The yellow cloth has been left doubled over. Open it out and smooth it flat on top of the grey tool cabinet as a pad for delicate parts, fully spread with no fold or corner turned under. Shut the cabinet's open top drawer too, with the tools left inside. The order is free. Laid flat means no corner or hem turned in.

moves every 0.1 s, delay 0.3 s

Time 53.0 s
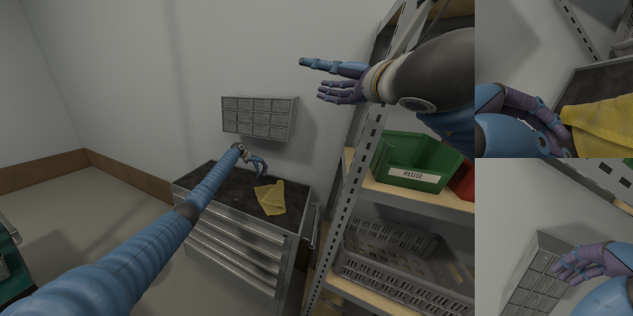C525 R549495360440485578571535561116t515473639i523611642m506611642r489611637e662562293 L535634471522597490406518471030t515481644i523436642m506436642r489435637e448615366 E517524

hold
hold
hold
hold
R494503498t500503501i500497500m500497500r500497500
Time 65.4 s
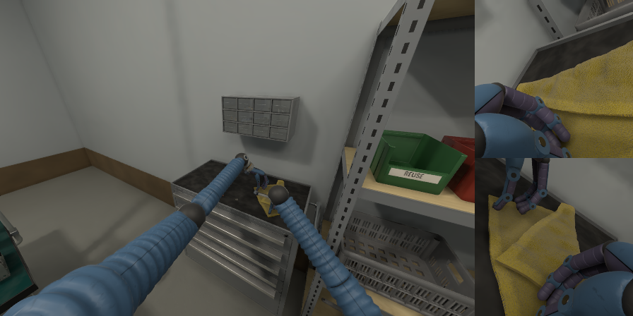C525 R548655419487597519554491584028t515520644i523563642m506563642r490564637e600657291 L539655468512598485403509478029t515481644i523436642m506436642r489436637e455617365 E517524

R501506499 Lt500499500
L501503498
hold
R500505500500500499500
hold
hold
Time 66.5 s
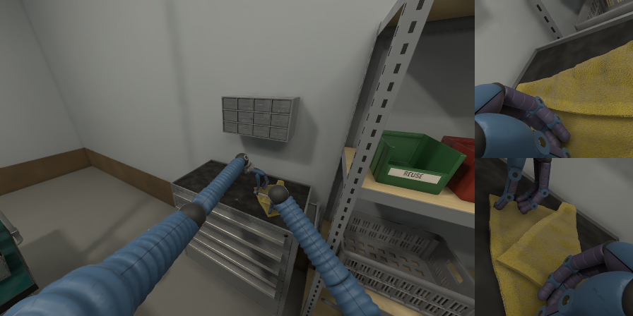C525 R548655419485598516554495584028t515520644i523563642m506563642r490564637e599656293 L539655468512598485403508478029t515480644i523436642m506436642r489436637e456617365 E517524

R500505499m500501500r500499500 L500503498
R499505498500500500500 Lt499499500
R499505498
hold
Rm500502501
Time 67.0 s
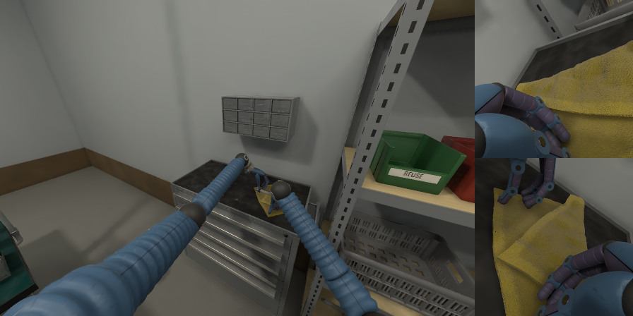C525 R548656419482598509552502585028t515520644i523563642m506562641r490564637e599655294 L539655468512598485403508478029t515480644i523436642m506436642r489436637e456617365 E517524

hold
R499506498502501498500m500502502r500501501
R499506498505501497500
R499506497506501497500
R499507498505501497500 L501504499t500499500
R499507498503501497500
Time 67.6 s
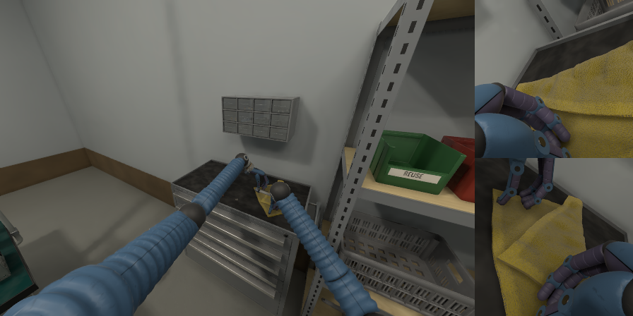C525 R548656419484598513553497585028t515520644i523563642m506563642r490564638e599656293 L539655468512598485403508478029t515480644i523436642m506436642r489436637e456617365 E517524

Rr500500499
hold
Rm500499499 L500504498
hold
hold
hold
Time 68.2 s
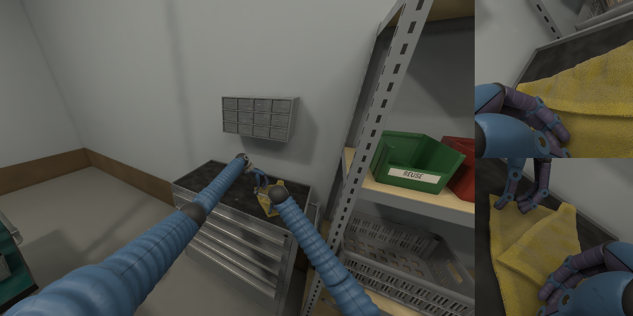C525 R548655419487598518554492584028t515520644i523563642m506563642r490564637e599657292 L539655468512598485403508478029t515481644i523436642m506436642r489436637e456617366 E517524

L500504498500500500500
R500507500499500501500 L501504499499500502500
R501507500496499502500 L502504499499501505500
R501507501495499503500 L502503499499501506500
R501506500495499503500 L501503498499501506500
R500506499497499502500 L501503498499501504500
hold
Rm500501501r500500501
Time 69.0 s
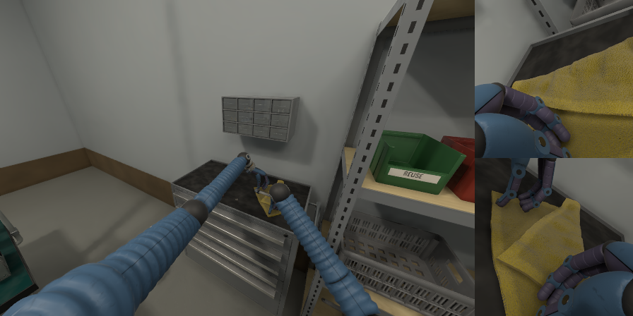C525 R548656419483598512553499585028t515519644i523563642m506563642r490564637e598655294 L539655468504598483402501479028t515480644i523436642m506437642r489436637e459612367 E517524

hold
Ri501501500m500501502 L499503498
Rt499500500 Lt499500500m500500501
Rt499502500i500498500m500500501r500498500 Lt499498500i500502500m500501501r500501500
Rt499505500i500494500m500496501r500495500 Lt500495500i500505500m500504501r500505500
R499506499r500495500 L500504498i500505500m500505500
R499507499t500505500i500494500m500496501r500495500 Lt500495500i500505500m500505500r500505500
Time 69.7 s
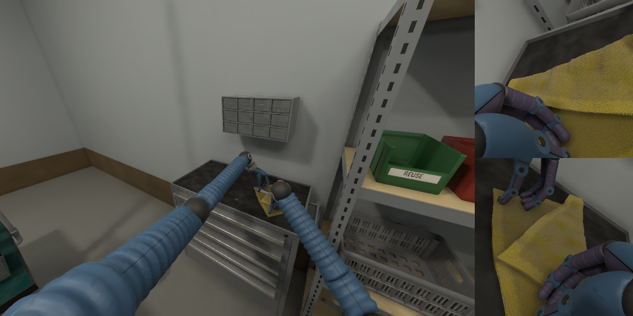C525 R548656419482598510553501585028t515519644i523563642m506562642r490564637e598655294 L539656468502598483402498480028t515480644i523436642m506437642r489436637e460612367 E517524

Rt500505500i500494500m500496501r500495500 Lt500495500i500505500m500504500r500505500
Rt500501500i500494500m500496501r500495500 L500505498t500495500i500505500m500504501r500505500
Ri500494500m500496501r500495500 Lt500495500i500505500m500504501r500505500
Ri500494500m500496501r500495500 Lt500495500i500505500m500504501r500505500
Ri500493499m500496500r500495500 Li500506500m500505501r500505500
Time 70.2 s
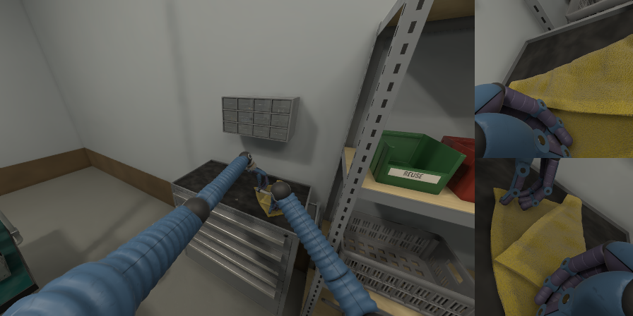C525 R548656420482598510553501585017t515522644i523554643m506555641r490556637e598655294 L539656468502598483402498480017t515477644i523444642m506445641r489444637e460612367 E517524

R499506498i500493499m500496500r500495500 Lt499495500i500506500m500505501r500505500
Ri499494500m500496501r500495500 L499504499t499495500i500506500m500505500r500505500
Rt499500500m500496501r500495500 Li500506500m500505500r500505500
R499507499m500496501r500495500 Lt499500500i500505499m500505500r500505500
Rt500505500i499497498m500499499r500496500 Lt500493500i499504498m500501499
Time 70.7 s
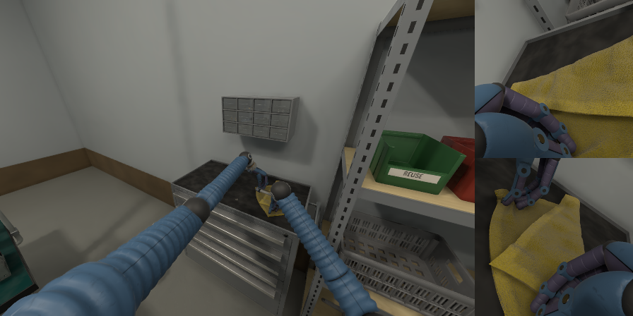C525 R548656420482598510553501585010t515521644i524544642m506549641r490548637e598655294 L539656468502598483402498480006t515474644i523453643m506453642r489452637e460611367 E517524

R499507498t500518500i498492496m499498498 L499505498t500480499i497508495m500503497
Rt501529498i496488493m499495497 Lt501468497i495513493m499506496
Rt501532497i496489493m499493497 Lt502466496i495515492m499507497
R500506499t502530497m500493498
Rt502529497m500493498
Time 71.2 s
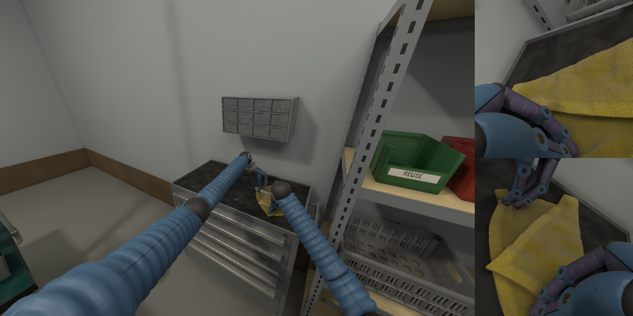C525 R548656420481598510553502585000t516526644i522537640m506545640r490542638e598655294 L539656468502598483402498480001t515473644i523457642m506456641r489458637e460612367 E517524

R501507499t502529497
Rt502529496i495489494m500493497
hold
hold
Rt502529496m499492497
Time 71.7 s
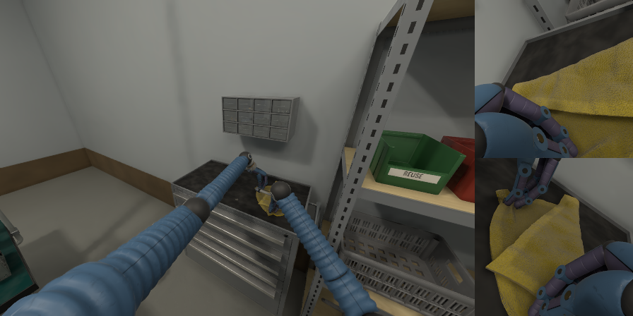C525 R548656420481598510553502585000t515531644i523538640m506542641r490542638e598655294 L539656468502598483402498480000t514472644i523457642m506457641r489458637e460611367 E517524

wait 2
R501498499501500499500t502530496e510495502 L500497499500499498500
R502489498503500498500e520488504 L500488499501498496500
R504478498506499496500m500491496e519487504 L500477498502498494500m500507496
R504467497507499496500e512489504 L501465496502498493500
R503462495508499496500e508491505 L499461495502497493500
